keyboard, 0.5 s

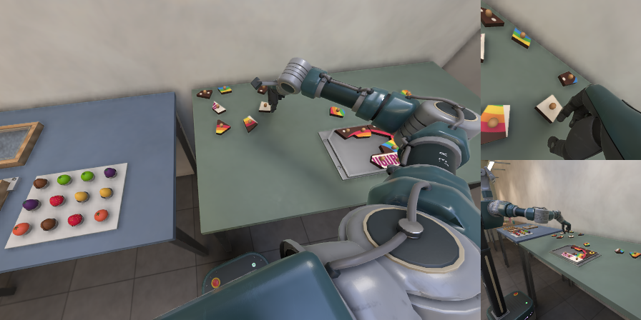R 120 502 559, 0 100 1, -12 -1 99, 14, tips 15 26 124, 15 67 126, 6 43 74, -10 40 66, -21 39 60. Base. Head -22 58. Camera 571, 0 85 52, 100 0 0

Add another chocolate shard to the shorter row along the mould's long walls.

> a121 w30 q29 x1
